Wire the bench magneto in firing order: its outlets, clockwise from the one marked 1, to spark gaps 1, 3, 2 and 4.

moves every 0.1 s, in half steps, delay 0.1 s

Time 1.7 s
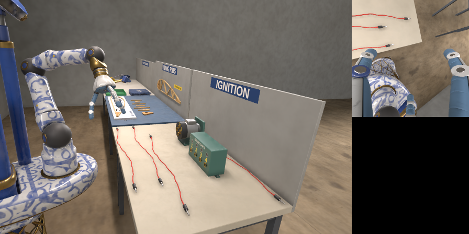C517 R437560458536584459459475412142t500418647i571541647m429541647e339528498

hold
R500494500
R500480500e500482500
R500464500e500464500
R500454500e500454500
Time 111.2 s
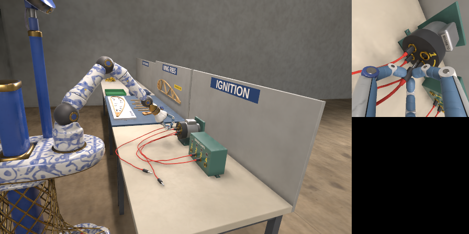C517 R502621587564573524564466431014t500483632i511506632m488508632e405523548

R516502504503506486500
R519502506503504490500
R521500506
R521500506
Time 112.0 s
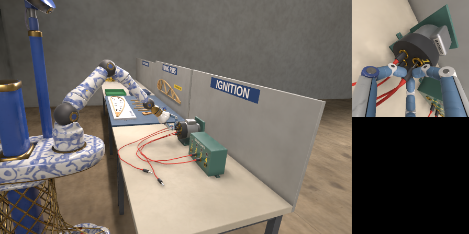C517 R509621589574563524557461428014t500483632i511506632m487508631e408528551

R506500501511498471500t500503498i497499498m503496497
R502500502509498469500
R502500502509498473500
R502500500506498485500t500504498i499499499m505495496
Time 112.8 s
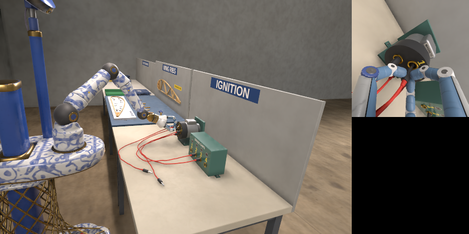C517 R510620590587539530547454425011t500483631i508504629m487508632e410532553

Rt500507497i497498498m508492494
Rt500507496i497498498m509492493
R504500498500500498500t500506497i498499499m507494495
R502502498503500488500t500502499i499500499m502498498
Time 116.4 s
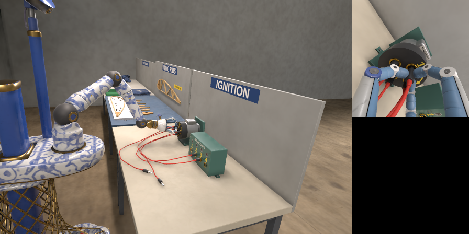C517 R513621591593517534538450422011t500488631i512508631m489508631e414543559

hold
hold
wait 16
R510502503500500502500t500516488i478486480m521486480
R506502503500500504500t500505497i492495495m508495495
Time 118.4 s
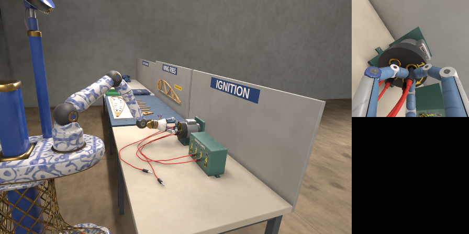C517 R513621591593517534538450422011t500487631i512508631m489508631e414543559

R504502500t500499500i500500501m500500501e494496501
R500502500498500504500t500499500i501501500m499501500
R494500497498500504500t500498500i502501500m499501500
R486500495498500504500t500498500i502501500m498501500
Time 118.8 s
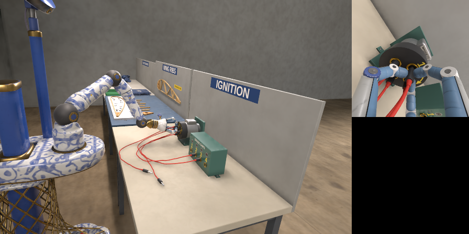C517 R512622591592520534539450422015t500485632i513509632m488509632e413542559

R479500492500500504500t500495500i505502500m495502500
R477500492500500504500t500495500i504502500m495502500
R481500494m496501500
R486500495t500498501i501500501
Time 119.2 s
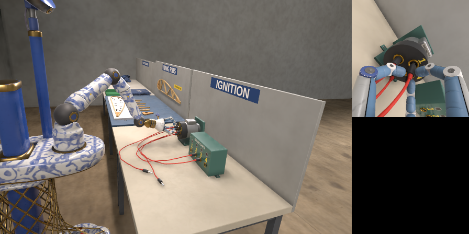C517 R508622589592522534540451423025t500480632i517511632m483511632e411539558

Ri501500501
R498500498
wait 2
Rt500503500i498499500m502499500
Rt500506500i496497500m504497500
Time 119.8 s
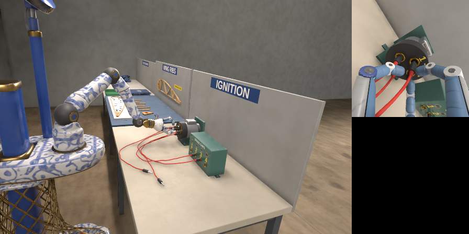C517 R507622589592522534540451423026t500479633i518510633m482511632e410539558

Ri496497500
Rt500504500i496497500m504497500
Rt500504500i495498500m504498500
Rt500504500i495498500m504498500
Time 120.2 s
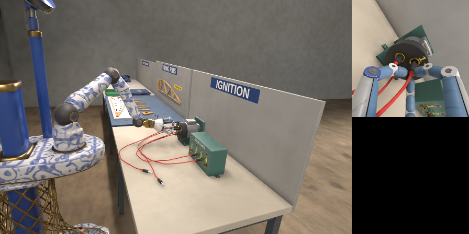C517 R507622589592522534540451423015t500485633i514507633m487507632e410539558

Rt500504500i495498500m504498500
Rt500505500i495497500m504498500
Rt500505500i498498500m504498500
Rt500500499i500500499m504497500
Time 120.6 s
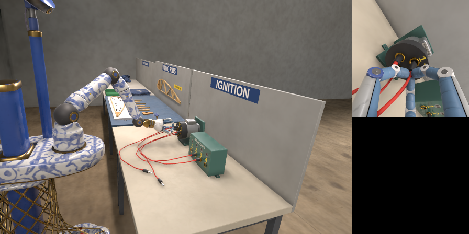C517 R507622589592522534540451423006t500490633i509506634m490506633e410539558

Rt500503498i495497497m504498498
Rt500507495i490494493m509495493
Rt500509494i488493492m510495492
Rt500508495i489493492m509495493
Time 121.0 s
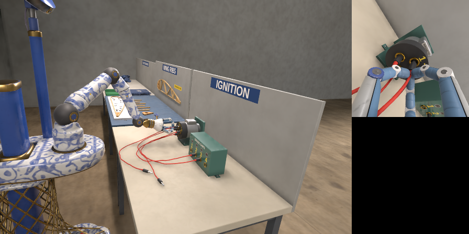C517 R507622589592522534540451423004t500491633i509505633m492505633e410539558

R502500500t500505497i493495495m506497496
Rt500506496i492495494m506496495
R506498503t500504498i494496496m505497497
R512498503t500504497
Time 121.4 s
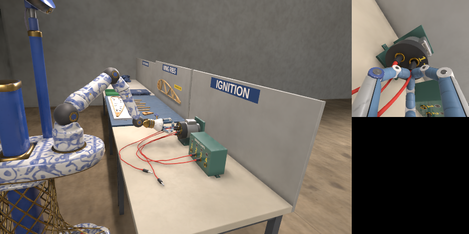C517 R507622589592522534540451423004t500491633i509506633m492505633e410539558

R515500506t500505497i493496496m505497496
R521500508i493496496m506497496
R527500509t500506497i492495496m507496496
R529502509
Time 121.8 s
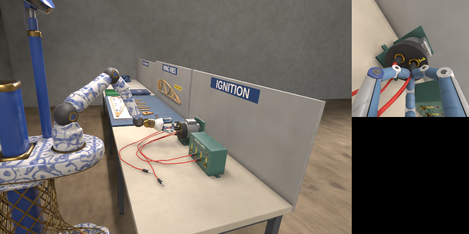C517 R508621589592522534540451423004t500490632i508505632m491505632e411539558

R529502509500500502500t500507496i491494495m509495494
hold
Rt500509495i490494494m511495493
hold
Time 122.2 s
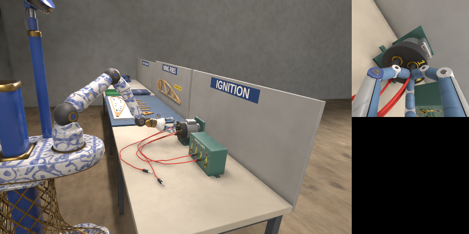C517 R510621590591523534541451423004t500490632i508505632m490505632e412540558

Ri489493493m512494492
hold
R510502501t500504496i494496495m507497494
R506502501t500495499i504502499m498502498
R504502500t500488500i511506501m491506500
R498502498t500487501i512507502m490507501
R483498492t500491501i513507503
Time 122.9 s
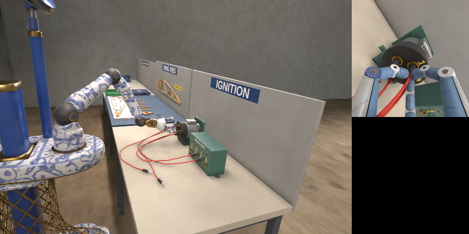C517 R511622590591523534541451423017t500482632i513507630m486508631e412539558

R469492489t500497500i506503501m496502501
R450484483498500504500i501501500
R436478473495500512500
R436470459492502521500i499499500e456422459
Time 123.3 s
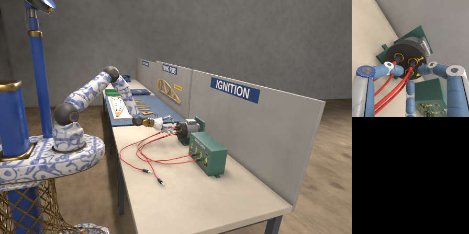C517 R502620587591525533542451423031t500477632i521512632m480511632e407532555

R443470446489502531500e458412437
R461478432486500535500e474418423
R474488423486500537500
R482494422486500539500
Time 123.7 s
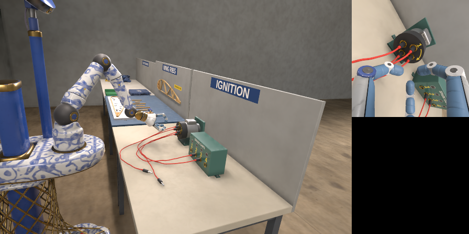C517 R491615574583547530552455427030t500477632i520511632m480511633e401515540

R486498424486502539500
R488498424486506537500
R490500427486512535500
R493500431489520531500
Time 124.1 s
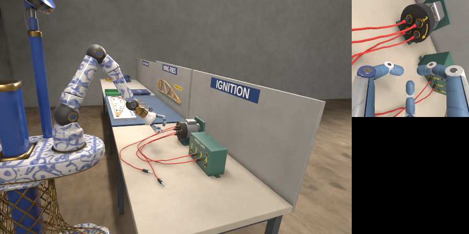C517 R488616558568570523561464429030t500477632i520511632m480511633e399507527

R494500439493528527500
R494498443493532523500
R492498441496534518500
R491496437497536510500
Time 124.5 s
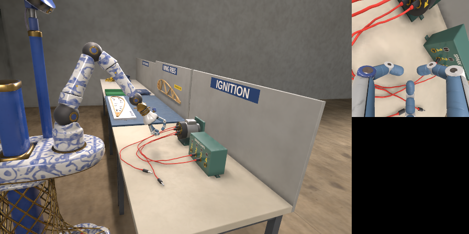C517 R485616544556583507552472420030t500477632i520511632m480511633e394507530

R489498430498538504500
R489498430498538500500
R489498430498538496500
R489498432497538494500
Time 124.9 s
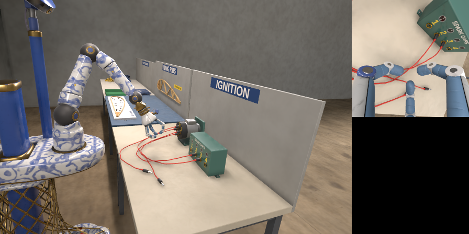C517 R482616529553585492529473408030t500477632i520511632m480511633e389509536

R489498432497540494500
R489500434497538492500
R489504432495538491500
R491508433495538493500
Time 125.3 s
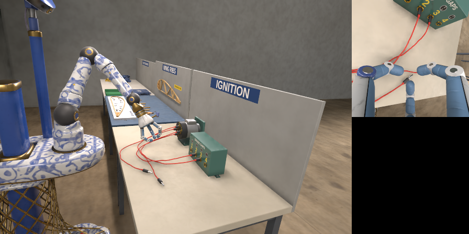C517 R480617514552582476500472404030t500477632i520511632m480511633e386514546

R493514435495538493500
R495524437495536493500
R496530439494538495500
R502538446494538497500e546564545
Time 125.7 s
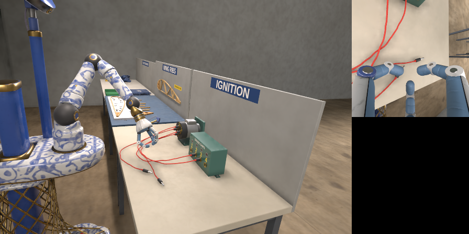C517 R478620499547579459472469409030t500477632i520511632m480511633e391525556

R505546448496536498500e554568538
R509558451498532498500e564570527
R511564457498528500500e567564513
R510560467500516500500e558544500
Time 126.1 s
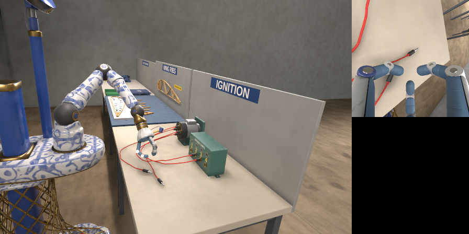C517 R479631488535577446449468420030t500477632i520511632m480511633e405540562

R508546479502506500500e543522491
R503524488
hold
hold
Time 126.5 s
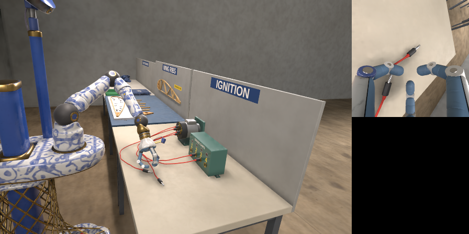C517 R481640484532577445445468423030t500477632i520511632m480511633e411543560

hold
R518512482
R534526463
R541534458
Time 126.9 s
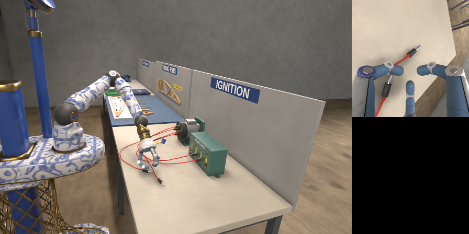C517 R483641482532577445445468423030t500477632i520511632m480511633e417544557

R538536460
R530532467
R520526478
R511518487
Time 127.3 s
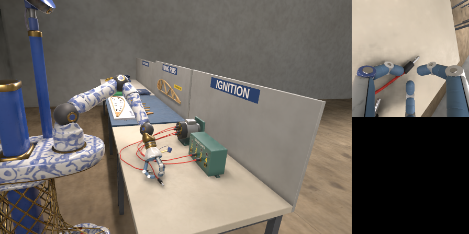C517 R491648473532577444445467423030t500477632i520511632m480511633e428548551

R507514495
hold
R500504498t500499501
hold
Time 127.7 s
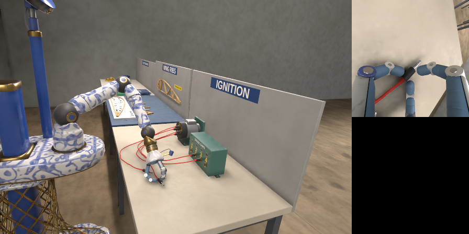C517 R492650472533577445445468423029t500478631i520511632m480511633e429548549

Rt500499502
Rt500502501i498499500m502499500
Rt500504501i493496500m504498500
R500504498t500505500i496498500m504498500
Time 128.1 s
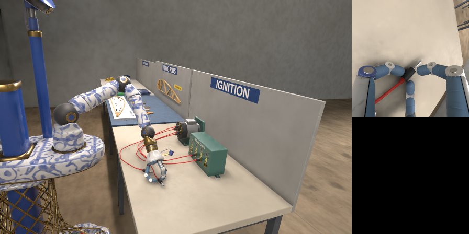C517 R493650472533577445445468423028t500479632i519511632m481511633e429548549

R500506498t500504500i496498500m504498500
R500506498498498500500t500503500i496498500m504498500
Rt500503501i496498500m504498500
Rt500499500i499499499m501499499
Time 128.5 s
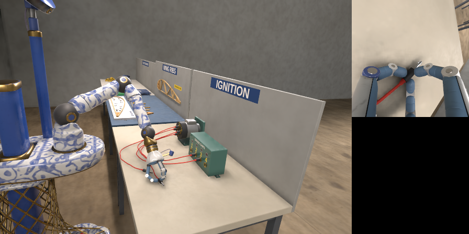C517 R493651472534577445446469422017t500484632i514508633m485509633e430548549

Rt500502498i496498496m504496496
R498502498t500505496i493496494m508494493
R500488498t500506496i492496494m509493493
R502470500498498502500t500508496i494497497m510493494
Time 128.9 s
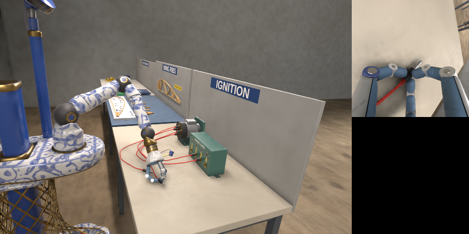C517 R493651472534577445446468422012t500484632i509505629m487509632e429548549

R510452503498488500500t500507496i498499501m508493495
R515446508498478500500t500506496i502501503m506493495
R523456508500470500500
R527472511500466500500
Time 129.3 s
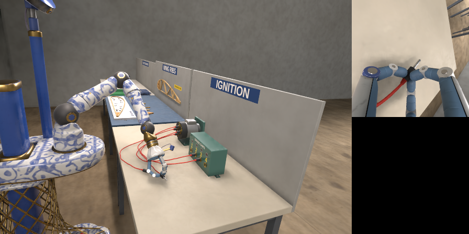C517 R496641473540576449455467417011t500484632i507504628m487509633e427536543

R533484514500464500500t500507495i500499501m506492494
R533488516500462500500i498498500m507491493
R534492518500462500500t500508494i497498499m508490492
R534496518502462498500
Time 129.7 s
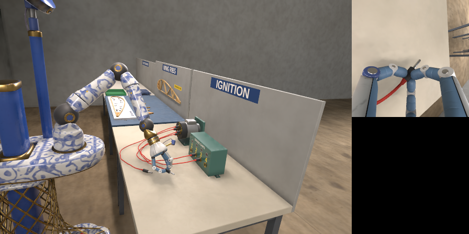C517 R503637476552575460479466408011t500484632i508505629m487509633e429526528

R534498518502462498500m508490492
R536500518502460498500
R536502518502462498500
R536502518502462498500
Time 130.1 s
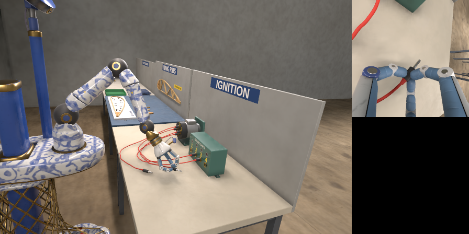C517 R511637480562574476505466406011t500484632i508504629m487509633e432523511

R534502518504460500500i499499500m508489491
R535502516504460500500
R535504516502460498500
R533506516502462498500
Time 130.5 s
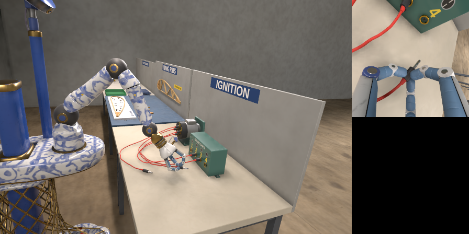C517 R519637484567574495532466412011t500484632i508504629m487508633e435523494

R535506516504462498500
R537504516504462498500i500499501m508489491
R540506520504462498500
R546508521504466498500
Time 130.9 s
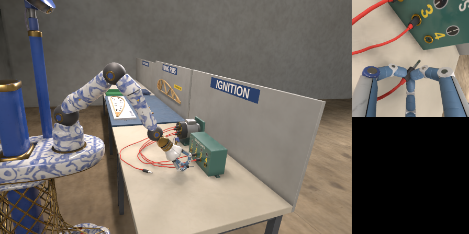C517 R527638488566573514555465424011t500484632i508504629m487508632e437529473

R549506513502478498500
R543506511t500509493i501500502m508488491
R525506511t500508494i502501503m506490493
Rt500507494i503501503m505492494
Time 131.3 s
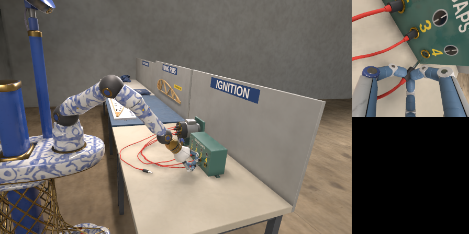C517 R536639492564573523564465432012t500484633i508504630m487508633e439539463

hold
Rt500508494
hold
hold
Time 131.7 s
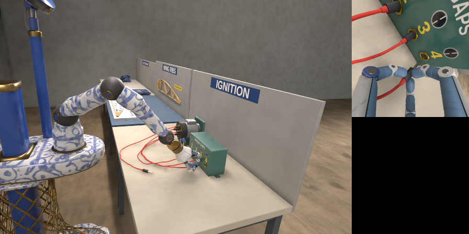C517 R537639492564573523564465431013t500484632i510505632m486508632e439539463

R508502503502500498500
R515502508502500496500i499499500
R517502508
R517500508
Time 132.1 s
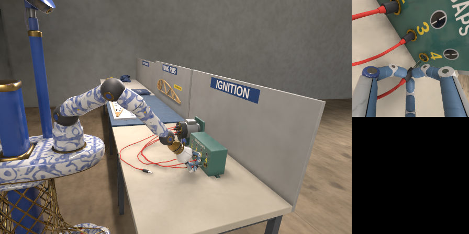C517 R539640493565572524564465431014t500484632i511505632m486508632e441541463

R519500506
R517500506500500498500
R514500505505500486500e511498527
R510502505509500475500e515492546
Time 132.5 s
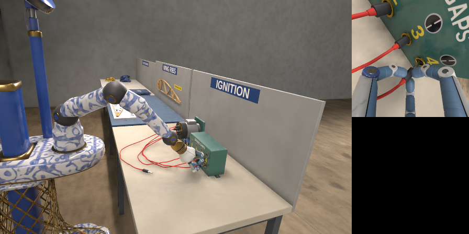C517 R543640494567570524563464431014t500484632i511505632m486508632e443543465

R506502505511500471500i498499499e516498542
R504500500511502469500i497498498m508492494
R504500498511502469500t500507495i495498495m508493495
R502500498511502469500t500504497i499501498m505496497
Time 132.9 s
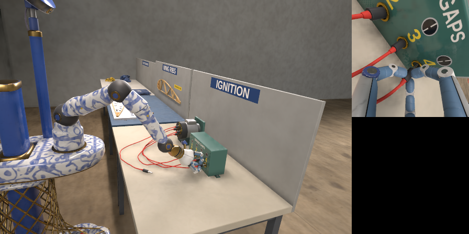C517 R544640495580552530554457428012t500484632i508504631m485508632e446544471

R502498498506500481500i502502501m505495497
R502498498503500492500t500505498i499500500m508496496
Ri499500500m507496496
Ri498499499m507496496
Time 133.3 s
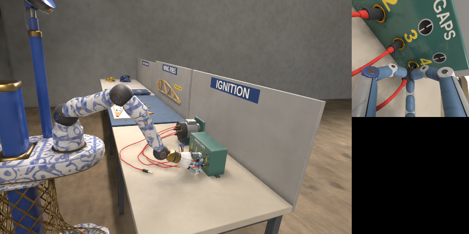C517 R545639495586541531549455426011t500484632i508504629m486509632e447547470

R502500502t500506497i498499498m508494495
R502500502500500498500
R502502502505500488500t500504498i501500500m506495496
R500506500510500477500t500500499i505503503m501498499
